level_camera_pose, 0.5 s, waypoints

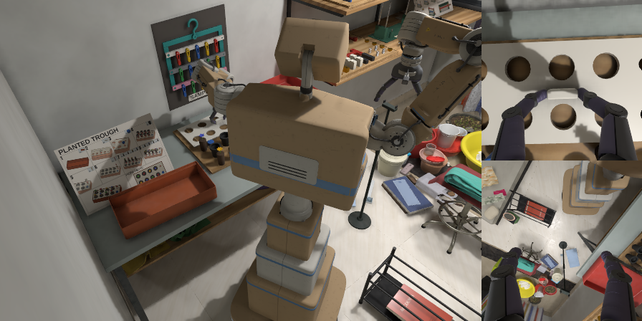R 515 689 1055, 0 100 0, -89 0 45, 126, tips 0 -74 146, 0 74 147. L -175 1082 1566, -20 94 28, 82 0 57, 45, tips 0 32 146, 0 -30 147. Base. Camera 1127, -4 66 75, 100 5 0
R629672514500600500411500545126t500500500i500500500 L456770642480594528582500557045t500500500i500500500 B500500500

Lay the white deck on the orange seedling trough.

L456764642480594528582500557026t500459482i500552469
